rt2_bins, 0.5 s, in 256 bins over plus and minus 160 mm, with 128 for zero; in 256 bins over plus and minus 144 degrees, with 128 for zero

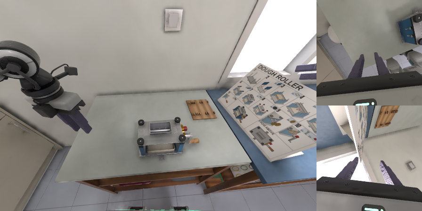R 546 -591 310, 74 45 -50, -17 85 51, 78. L 369 290 176, 0 0 -100, -19 -98 0, 37. Base. Head 0 46. Camera 151 0 526, 70 0 -72, 0 -100 0

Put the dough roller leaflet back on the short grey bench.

0 126 120 107 127 128 127 100 128 128 128 128 128 128 182 128 128 128 128 128
